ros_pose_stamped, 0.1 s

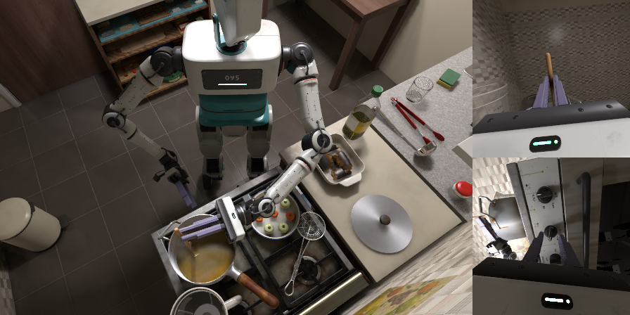R 436 -185 795, 87 49 0, -15 26 -96, 40. L 650 -144 1130, 35 -92 16, -93 -36 0, 11. Base. Camera 864 13 1978, -48 0 -88, 1 100 -1
right_pose: {position: {x: 0.4362, y: -0.1849, z: 0.7946}, orientation: {x: -0.551, y: 0.443, z: -0.261, w: 0.657}}
right_gripper: {position: 0.0398}
left_pose: {position: {x: 0.6502, y: -0.1443, z: 1.1302}, orientation: {x: 0.533, y: -0.366, z: 0.628, w: 0.433}}
left_gripper: {position: 0.0111}
base: {forward: 0.0000, left: 0.0000, turn_left: 0.000}

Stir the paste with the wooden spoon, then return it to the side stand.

right_pose: {position: {x: 0.4360, y: -0.1848, z: 0.7945}, orientation: {x: -0.551, y: 0.443, z: -0.261, w: 0.657}}
left_pose: {position: {x: 0.6837, y: -0.1369, z: 1.1300}, orientation: {x: 0.541, y: -0.356, z: 0.636, w: 0.420}}
left_gripper: {position: 0.0005}
